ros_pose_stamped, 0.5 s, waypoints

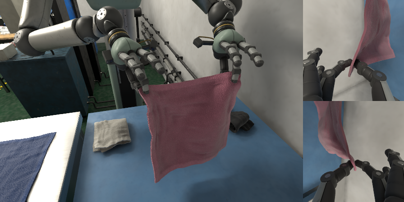R 655 42 1165, 82 26 -50, 48 14 86, 0, tips 0 -7 145, 23 78 145, 0 10 148, -23 78 145. L 654 282 1164, 84 -21 -50, -49 12 -86, 0, tips 0 8 145, 23 -78 145, 0 -9 147, -23 -78 145. Base. Camera 970 4 1378, -77 14 -62, 19 98 -2
right_pose: {position: {x: 0.6546, y: 0.0416, z: 1.1651}, orientation: {x: 0.514, y: 0.698, z: 0.405, w: 0.292}}
right_gripper: {position: 0.0000}
right_thumb: {thumb_x: 0.0000, thumb_y: -0.0070, thumb_z: 0.1449}
right_index: {index_x: 0.0230, index_y: 0.0778, index_z: 0.1449}
right_middle: {middle_x: 0.0000, middle_y: 0.0098, middle_z: 0.1478}
right_ring: {ring_x: -0.0230, ring_y: 0.0777, ring_z: 0.1452}
left_pose: {position: {x: 0.6544, y: 0.2819, z: 1.1641}, orientation: {x: -0.533, y: 0.684, z: -0.391, w: 0.308}}
left_gripper: {position: 0.0000}
left_thumb: {thumb_x: 0.0000, thumb_y: 0.0076, thumb_z: 0.1454}
left_index: {index_x: 0.0230, index_y: -0.0776, index_z: 0.1451}
left_middle: {middle_x: 0.0000, middle_y: -0.0088, middle_z: 0.1472}
left_ring: {ring_x: -0.0230, ring_y: -0.0776, ring_z: 0.1454}
base: {forward: 0.0000, left: 0.0000, turn_left: 0.000}

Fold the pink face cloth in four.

right_pose: {position: {x: 0.6545, y: 0.0416, z: 1.1651}, orientation: {x: 0.514, y: 0.697, z: 0.404, w: 0.293}}
right_thumb: {thumb_x: 0.0000, thumb_y: 0.0178, thumb_z: 0.1304}
right_index: {index_x: 0.0230, index_y: 0.0776, index_z: 0.1450}
right_middle: {middle_x: 0.0000, middle_y: -0.0292, middle_z: 0.1226}
right_ring: {ring_x: -0.0230, ring_y: 0.0777, ring_z: 0.1453}
left_pose: {position: {x: 0.6540, y: 0.2822, z: 1.1641}, orientation: {x: -0.533, y: 0.683, z: -0.392, w: 0.309}}
left_thumb: {thumb_x: 0.0000, thumb_y: -0.0182, thumb_z: 0.1302}
left_index: {index_x: 0.0230, index_y: -0.0781, index_z: 0.1453}
left_middle: {middle_x: 0.0000, middle_y: 0.0289, middle_z: 0.1226}
left_ring: {ring_x: -0.0230, ring_y: -0.0773, ring_z: 0.1455}
base: {forward: -0.1377, left: -0.0008, turn_left: 0.002}
